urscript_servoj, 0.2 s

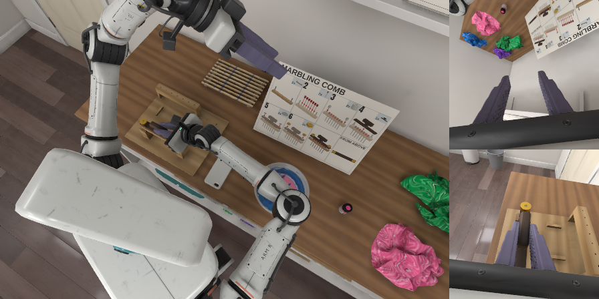R joints 90 -9 -94 89 -75 33 -18, 261 328 151, -26 77 -58, 95 32 0, 19. L joints 132 32 -68 79 -71 88 39, 466 61 568, 55 -55 -63, 51 82 -27, 52. Torso joints 297. Base. Camera 145 -154 993, 26 29 -92, 75 -66 0
servoj([1.5680, -0.1650, -1.6320, 1.5562, -1.3136, 0.5779, -0.3186]) # right
rq_move(218) # right
servoj([2.3112, 0.5603, -1.1831, 1.3837, -1.2426, 1.5291, 0.6802]) # left
rq_move(151) # left
set_torso([0.297])
set_base([0.000, 0.000, 0.0000])

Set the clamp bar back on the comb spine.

servoj([1.5609, -0.1659, -1.6347, 1.5523, -1.3155, 0.5738, -0.3248]) # right
rq_move(254) # right
set_base([0.000, 0.000, -0.0002])
